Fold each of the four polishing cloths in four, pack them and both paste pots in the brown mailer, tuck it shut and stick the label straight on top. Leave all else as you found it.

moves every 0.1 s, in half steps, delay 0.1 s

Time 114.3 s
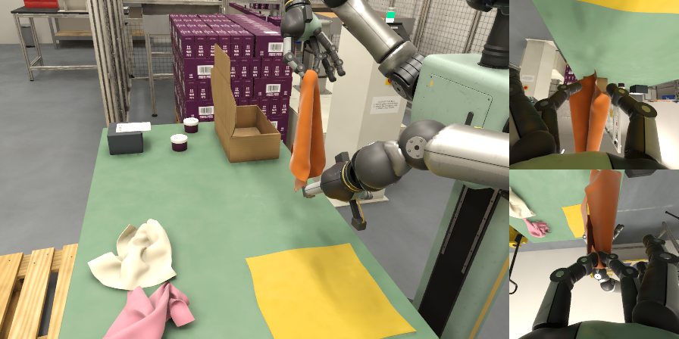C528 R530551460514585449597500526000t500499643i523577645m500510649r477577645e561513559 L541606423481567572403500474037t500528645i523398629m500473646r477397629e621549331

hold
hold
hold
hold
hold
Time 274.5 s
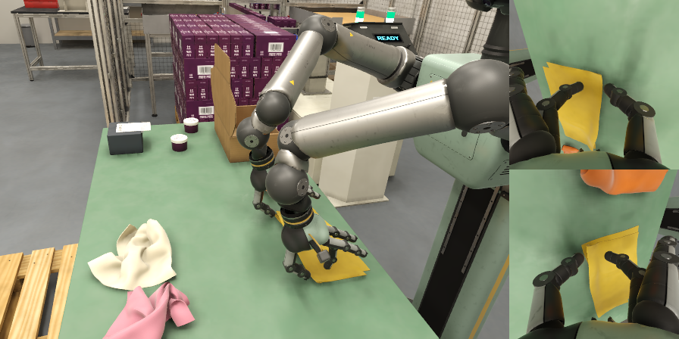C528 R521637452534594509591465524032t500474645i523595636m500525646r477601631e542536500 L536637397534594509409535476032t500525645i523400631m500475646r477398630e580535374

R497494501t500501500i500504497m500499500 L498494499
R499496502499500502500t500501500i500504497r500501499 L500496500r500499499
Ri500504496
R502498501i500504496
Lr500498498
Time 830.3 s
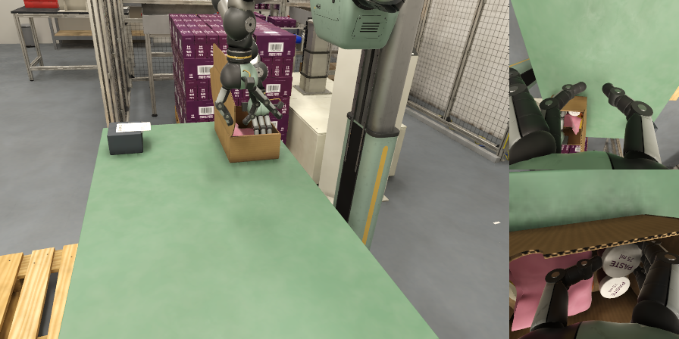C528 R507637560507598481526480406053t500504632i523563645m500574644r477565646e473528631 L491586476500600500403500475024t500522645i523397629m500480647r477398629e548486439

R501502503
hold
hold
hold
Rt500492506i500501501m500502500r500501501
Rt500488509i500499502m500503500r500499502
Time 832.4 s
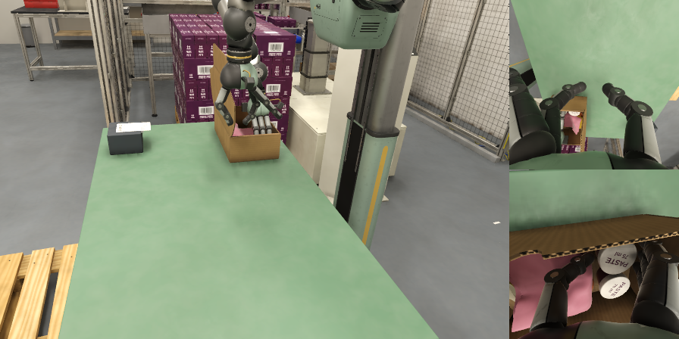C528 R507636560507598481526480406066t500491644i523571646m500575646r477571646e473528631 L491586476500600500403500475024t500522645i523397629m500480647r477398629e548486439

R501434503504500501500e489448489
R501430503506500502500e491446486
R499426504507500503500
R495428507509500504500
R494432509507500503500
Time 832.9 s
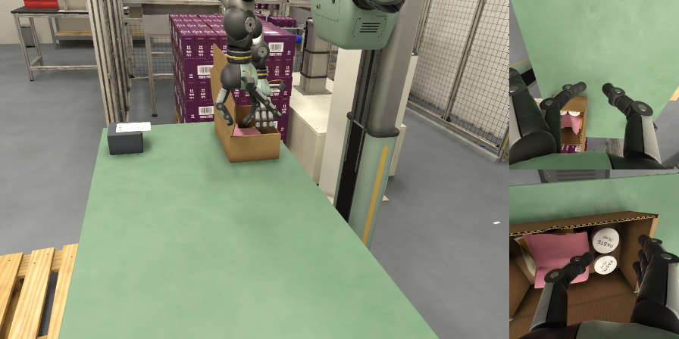C528 R506618561504599485526484405067t500490645i523571646m500575646r477571646e471515629 L491586476500600500403500475024t500522645i523397629m500480647r477398629e548486439

R495442507507500503500
R497460507
R500478504
R501494503
hold
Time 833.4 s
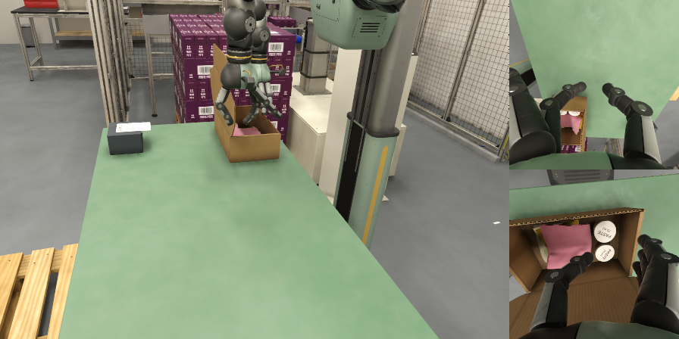C528 R505607562503599489526489404067t500490645i523571646m500575646r477571646e470505627 L491586476500600500403500475024t500522645i523397629m500480647r477398629e548486439

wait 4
R501500503
hold
hold
hold
B496500500
B485500500
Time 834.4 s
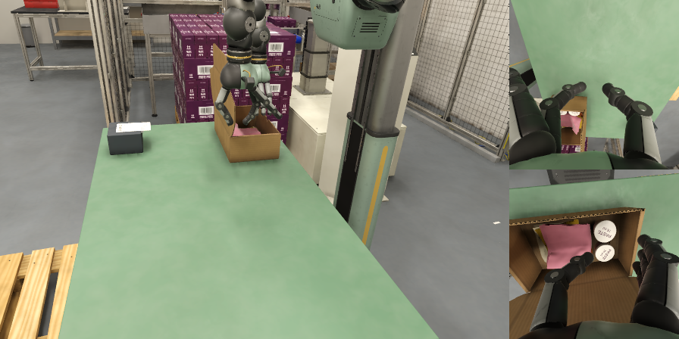C528 R505607562503599490526489404067t500490645i523571646m500575646r477571646e470505627 L491586476500600500403500475024t500522645i523397629m500480647r477398629e548486439

B469500500
B456500500
B448500500
B446500500
B450500500
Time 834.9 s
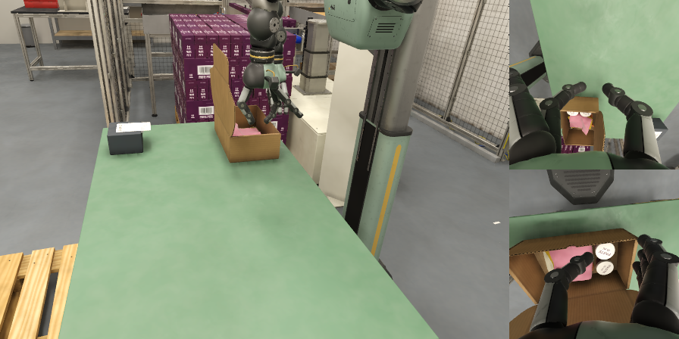C528 R526607567503599489526489404067t500490645i523571646m500575646r477571646e493505633 L512585481500600500403500475024t500522645i523397629m500480647r477398629e572486444

B461500500
B476500500
hold
hold
hold
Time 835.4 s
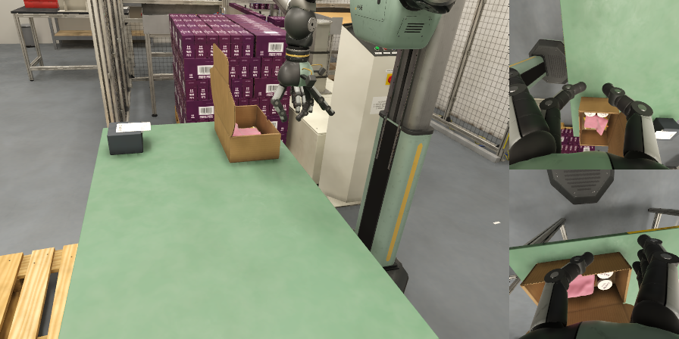C528 R540607571503599489526489404067t500490645i523571646m500575646r477571646e504505636 L526585485500600500403500475024t500522645i523397629m500480647r477398629e582486448

hold
hold
hold
hold
hold
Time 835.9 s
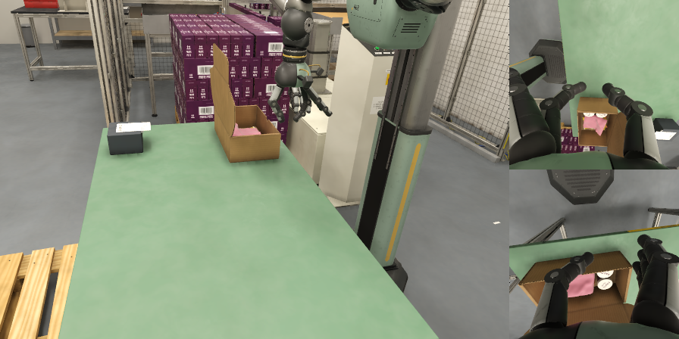C528 R539607571503599489526489404067t500490645i523571646m500575646r477571646e504505635 L525586484500600500403500475024t500522645i523397629m500480647r477398629e583486447

hold
hold
Lt500501500i500501500m500499500
Lt500510503i500506504m500489503r500505504
Lt500529506i500515511m500471505r500515511
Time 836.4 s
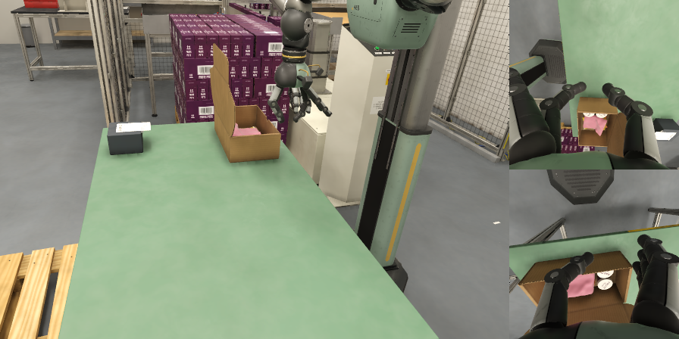C528 R539607571503599490526489404067t500490645i523571646m500575646r477571646e504505636 L525586484500600500403500475025t500522645i523398630m500480647r477398629e582486447

Lt500543502i500522514m500460502r500523515
Lt500542498i500523513m500461498r500523513
Lt500529495m500474496r500516508
Lt500517496m500483496
Lt500511496
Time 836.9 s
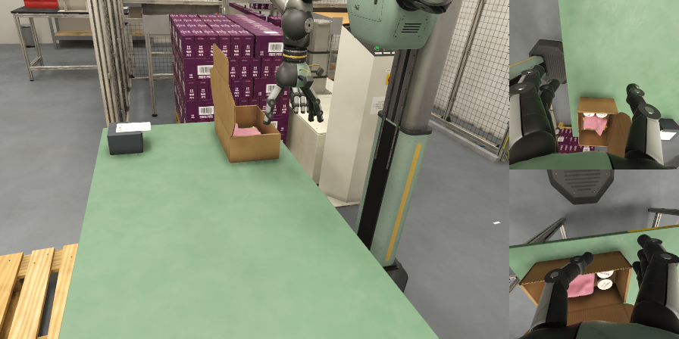C528 R539607571503599490526489404067t500490645i523571646m500575646r477571646e504505636 L525586484500600500403500475114t500566648i523423645m500434649r477423645e582486448

Lt500507498
R500496504500498500500t500481500i500497500m500496500r500496500 L501496503t500501499i500503501m500502500r500503501
R492490510499492502500t500480500i500494500m500493500r500493500 L495494507502500501500t500495499i500507500m500506499r500507500
R481482516500486504500i500491500m500490500r500490500 L489492511t500491500i500510500m500509500r500510500
R471474525500478506500i500490500m500490500r500490500 L483490515504500501500t500490500i500511500m500510500r500511500
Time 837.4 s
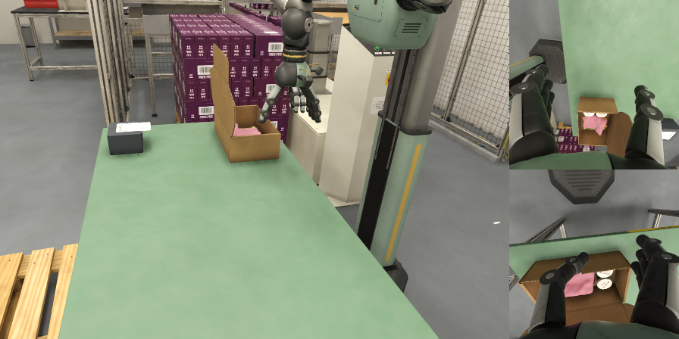C528 R538606571503599490529489405074t500480645i523568647m500571646r477567646e504504637 L524585484500600500403500475125t500573645i523429647m500430647r477429647e582486448

R464468531499472508500i500489500m500490500r500489500 L479486515506500502500t500490500i500510500m500510500r500510500
R461466532501472509500i500489500m500489500r500489500 L478486517506500500500t500492500i500510500m500511500r500510500
R459466531501472509500i500489500m500489500r500489500 L477486519506500502500t500494500i500511500m500511500r500511500
R458468530501470509500i500489500m500489500r500489500 L477488519507498503500t500494499i500511500m500511500r500511500
R459470531501472507500i500489500m500489500r500489500 L478490517507498503500t500493499i500512500m500511500r500511500
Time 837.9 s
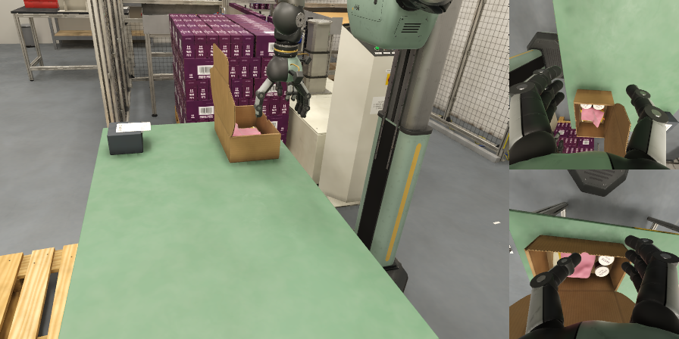C528 R528598578498599490552492415066t500470645i523552647m500554646r477551646e505496648 L518582488499600505403500475097t500560646i523445647m500446647r477445647e579485449

R457470532501472507500i500488500m500488500r500488500 L478490517506500500500t500492499i500512500m500511500r500511500
R456472534501470509500i500488500m500488500r500488500e514472545 L475490518506500500500t500491500i500512500m500511500r500512500
R456474534501470509500i500488500m500488500r500488500 L477490519507500503500t500491500i500511500m500512500r500512500
R454474533501472509500i500490500m500488500r500495500 L477492519507500503500t500490500i500511500m500512500r500512500
R454476533499472508500i500495500m500494500r500495500 L478494517506498502500t500490500i500505500m500510500r500506500
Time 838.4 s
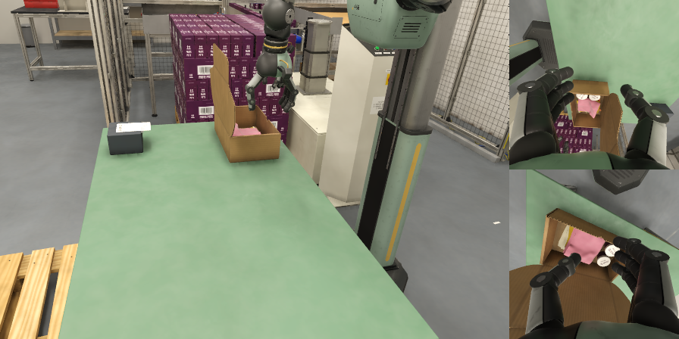C528 R515590588494599489575497434048t500470645i523533647m500536646r477532646e510488663 L511580493497599513403500474067t500549645i523464647m500464647r477464647e576485451

R454476535498470506500i500496500m500495500r500496500 L477494519506498502500t500490500i500505500m500505500r500505500
R453476537496470505500t500502500i500499500m500500501r500499500 L478494522507500503500t500490500i500504500m500504500r500504500
R451476541494470504500t500505499i500497500m500498500r500499500 L477496521507500503500t500489500
R453478542494472504500t500500499i500499500r500499500 L477498519506500502500t500498500
R451478541495472502500t500499500m500497500 L477496519506500502500t500491498i500506499m500506499r500506499
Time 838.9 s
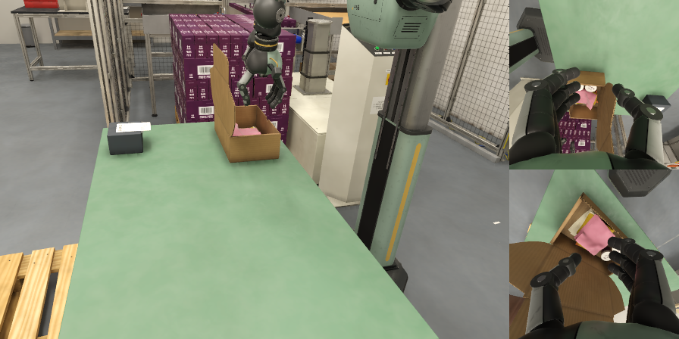C528 R503584596493598484590499456042t500472645i523528647m500531647r477529646e516487676 L504579498495598518404500474047t500536645i523471647m500472647r477471647e573486453

R449478542495470502500e526494538 L479498520508500501500t500498500i500501500m500500499r500501500
R449478540494470504500 L479500520508500501500t500498500
R448480537494470504500 L479502520506500502500t500498500i500498500m500497500r500498500
R449484536495472502500 L480500518506500502500
R446488532493472501500 L479500520506500502500e481502514
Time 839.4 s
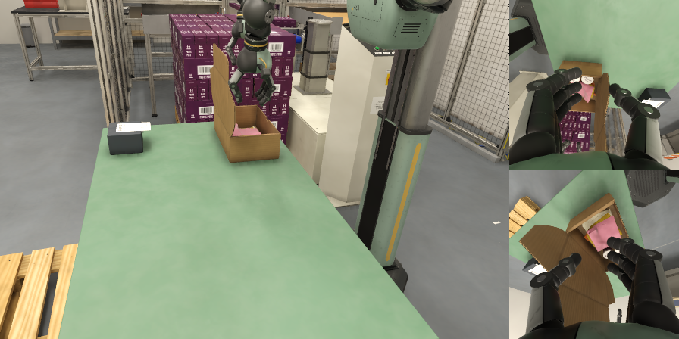C528 R487578607497597475599499485039t500471645i523528647m500528647r477528646e523487688 L497579504494597525404501474041t500531645i523473647m500473646r477473647e567488456

R443492529493470501500 L479502520506500502500e481502514
R439496523495470502500 L479504520506498502500e481506514
R438502516495470502500 L479504520507498503500
R434512510493470501500 L479504520507500503500
R436520504494474500500 L482504519506500502500
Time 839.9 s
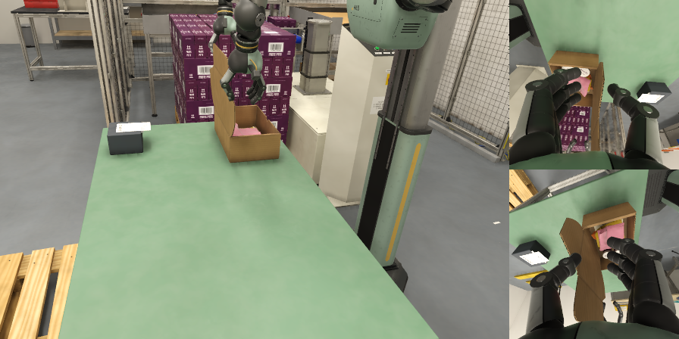C528 R472577614503595470599500510039t500471645i523528647m500528647r477528646e522487686 L491580509492595530404500473040t500530645i523472646m500472646r477472647e564489459

R448520501496480500500 L488504514504500501500
R465514501497486501500 L492502510
R487504501 L500500504502500501500
R500498500
hold
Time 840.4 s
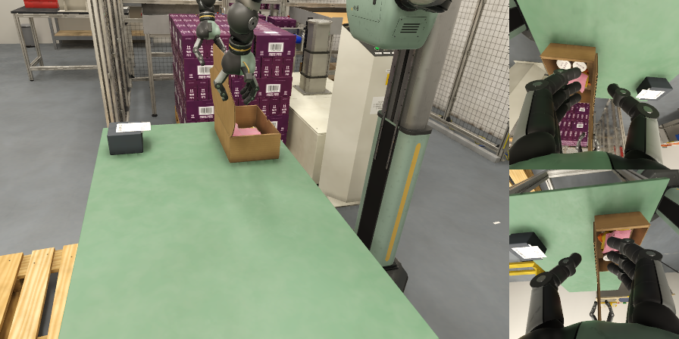C528 R459581614509594467596500527039t500471645i523528647m500528647r477528646e515489676 L487581513491594533404500473040t500530645i523472646m500472646r477472647e562491461

R503498499500500500500
hold
L500500500
hold
hold
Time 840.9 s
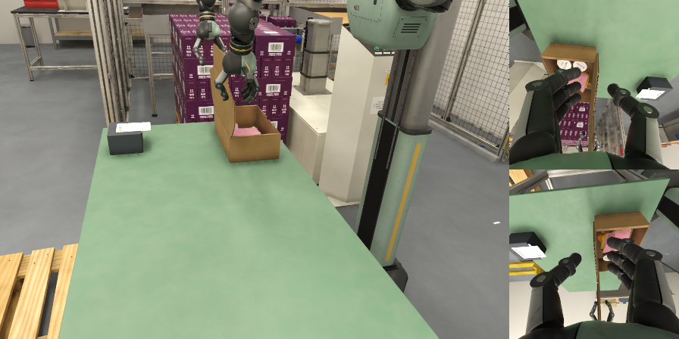C528 R459581614509594467596500527039t500471645i523528647m500528647r477528646e515489676 L487581513491594533404500473040t500530645i523472646m500472646r477472647e562491461

R506496500
R507496499
hold
hold
R501506496i500499500m500499500 L501506503r500501500
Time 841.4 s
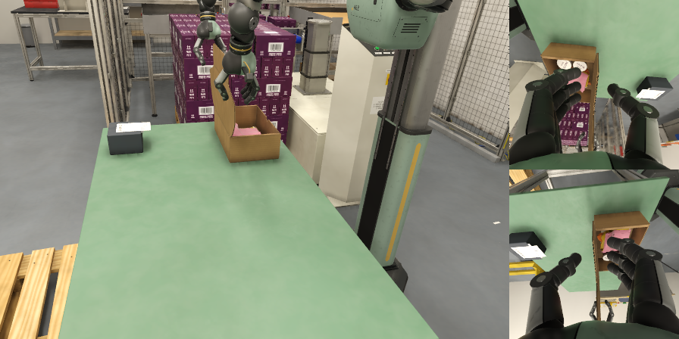C528 R460581614509594467596500526039t500471645i523528647m500528647r477528646e515489676 L487581513491594533404500473040t500530645i523472646m500472646r477472647e562491461

R502514494t500504500i500496500m500495500r500496500 L500514504t500497500i500504500m500504500r500504500
R504522491t500507500i500492500m500492500r500493500 L499524508t500493500i500507500m500507500r500508500
R504530489t500510500i500490500m500489500r500490500 L500530511t500490500i500510500m500510500r500510500
R507534488t500512500i500488500m500489500r500489500 L499532513t500489500i500512500m500511500r500511500
R507530488t500511500i500493500m500494500r500489500 L498530510t500489500i500511500m500511500r500510500
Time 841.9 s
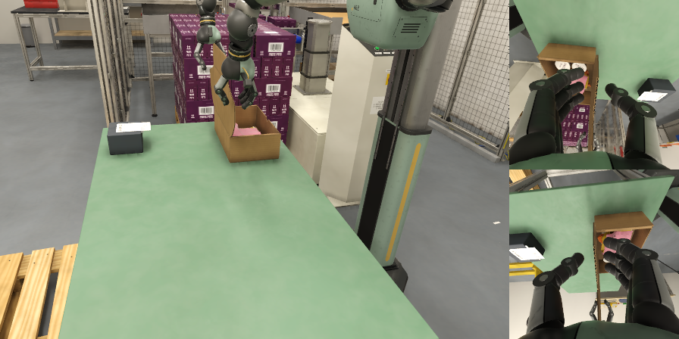C528 R460586612509594467596500527027t500476645i523521647m500521647r477522646e514492675 L487586514491594533404501473029t500525645i523478647m500478646r477479647e560494462

R504524489t500505500i500494500m500494500r500495500e491510486 L499524508t500491500i500505500m500504500r500505500
R505516493t500505500i500496500m500496500r500495500e493506486 L500518506t500496500i500504500m500505500r500504500
R506508496t500505498i500496499m500495499r500498499e495506491 Lt500501500i500501500m500501500r500501500
R504502500t500501500i500498500m500498500r500499500e496506494 Lt500496498i500504499m500504499r500504499
Rt500502499i500498499m500498499r500499499e496502490 L504498501t500499500i500501500m500501500r500501500
